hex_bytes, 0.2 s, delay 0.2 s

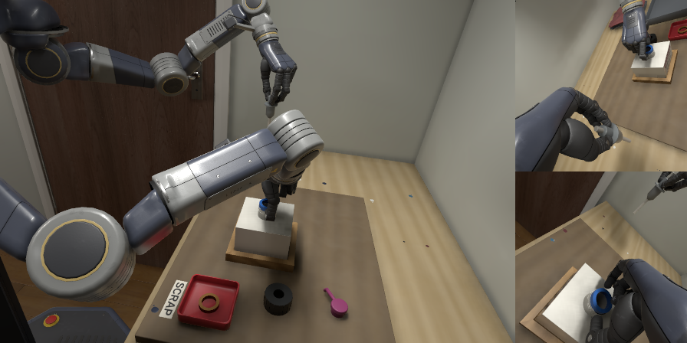R 55 398 548, -1 100 0, 2 0 100, 28, tips 16 18 107, 16 77 107, 6 44 67, -10 41 58, -22 40 53. L 59 254 844, 0 100 0, -63 0 78, 10, tips 15 -33 125, 24 -57 126, 7 -57 125, -10 -43 56, -22 -42 51. Base. Camera 514, 4 49 87, 100 -8 0

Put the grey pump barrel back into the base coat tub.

7FB8007D0800800800B268008008008008008008007FF80D8017FE813800802812800800800800800800FFF800800800800800800800800800800800800800800800800800800
